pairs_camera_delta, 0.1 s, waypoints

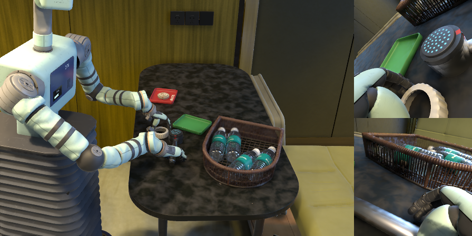R -11 162 1848, 1 45 89, 100 4 -3, 43, tips 13 11 104, 18 67 105, 3 67 105. L -73 61 2033, -3 88 48, -85 24 -48, 71, tips 13 4 105, 18 -81 106, 3 -78 105. Base. Camera 1041, 3 -88 -48

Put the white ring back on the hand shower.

R: position x=-1 y=+1 z=+2 rotation rx=+0.1 ry=-0.1 rz=+0.3 grip=+1 thumb thumb_x=+0 thumb_y=-1 thumb_z=+0 index index_x=+0 index_y=+0 index_z=+0 middle middle_x=+0 middle_y=+1 middle_z=+1 | L: position x=+0 y=+0 z=+0 rotation rx=-0.7 ry=-0.2 rz=+0.2 grip=-4 thumb thumb_x=+0 thumb_y=-3 thumb_z=+1 index index_x=-1 index_y=+2 index_z=+0 middle middle_x=+0 middle_y=+3 middle_z=+0 | base forward=+0 left=+0 turn_left=+0.0
